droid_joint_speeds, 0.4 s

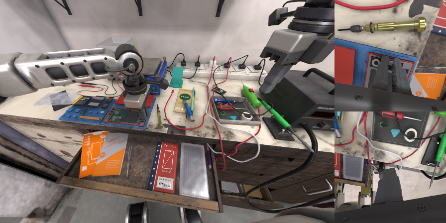R joints 139 70 -110 118 -63 105 39, 330 -300 271, 0 0 -100, 17 -98 0, 0. L joints 94 23 -92 99 -88 87 -30, 425 36 116, 3 -4 -100, -96 28 -4, 8. Torso joints 226. Base. Head -8 45. Camera 121 -11 430, 70 -10 -71, -14 -99 0

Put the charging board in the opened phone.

[0.00, 0.00, 0.00, 0.00, 0.00, 0.00, 0.00, 1.00, -0.01, 0.02, -0.01, 0.02, -0.01, -0.01, 0.00, 0.92, 0.000, 0.000, 0.000, 0.000, 0.00, 0.00]
